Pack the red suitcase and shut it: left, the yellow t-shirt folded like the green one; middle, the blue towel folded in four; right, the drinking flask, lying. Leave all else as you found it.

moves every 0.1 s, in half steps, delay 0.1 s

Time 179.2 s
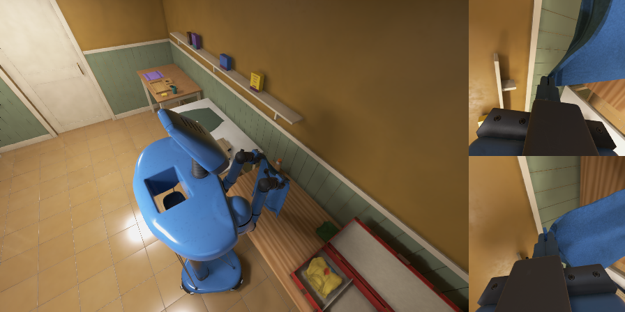C547 R589749429574547549461588474004e528796377 L557749480573548549460588474001e484795444

hold
hold
hold
hold
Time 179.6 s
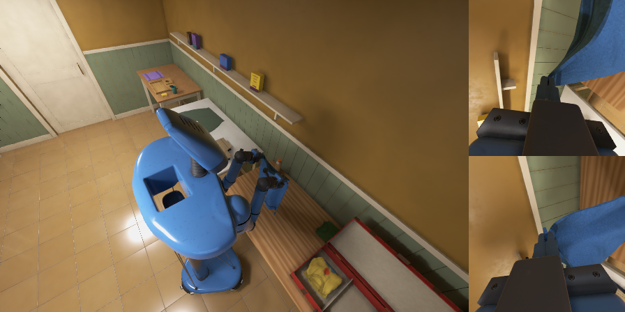C547 R588749430574547549461588474004e528796377 L557749481573548549460588474001e484795444

hold
hold
hold
hold
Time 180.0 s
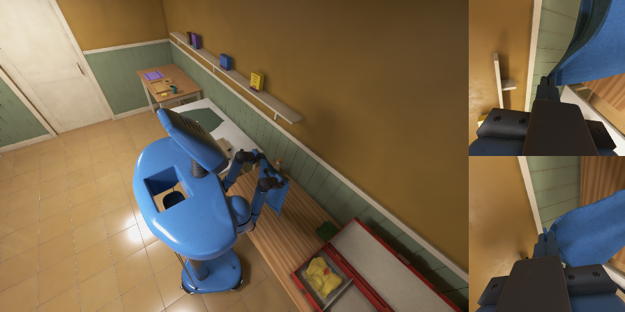C547 R589749430574547549461588474004e528796377 L557749480573548549460588474001e484795444

hold
hold
B494500500
B480500500
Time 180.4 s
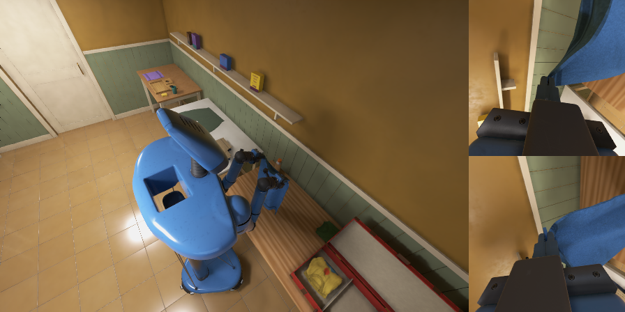C547 R588749430574547549461588474004e528796377 L557749480573548549460588474001e484795444

B464500500
B454500500
B451500500
B456500500
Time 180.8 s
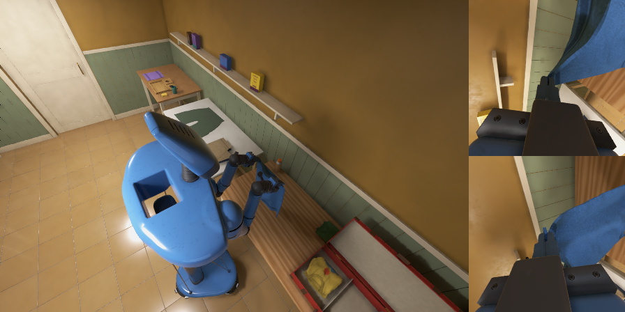C547 R576750422574547549461588474004e517796370 L544749472573548549460588474001e473795437

B469500500
B486500500
hold
hold
